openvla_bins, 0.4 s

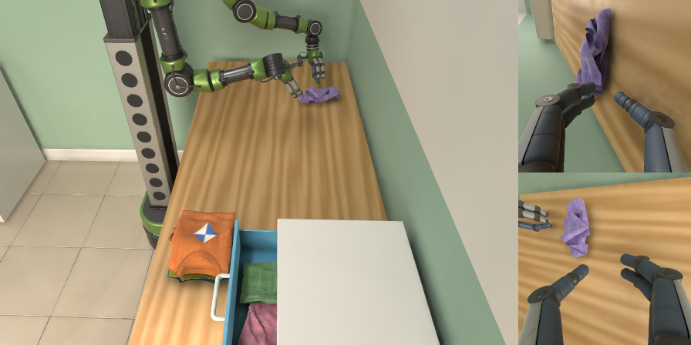R 151 -346 1623, 50 41 76, 21 80 -57, 45, tips 0 -32 145, 12 30 146, -12 30 146. L 283 -446 1868, 18 95 -24, -11 26 96, 27, tips 0 22 145, 12 -21 146, -12 -22 147. Base. Camera 1765, -1 -74 -67

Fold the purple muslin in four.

128 128 128 128 128 128 92 128 128 128 128 128 128 128 128 128 135 150 118 127 132 132 57 128 128 128 128 128 128 128 128 128 128 128 128
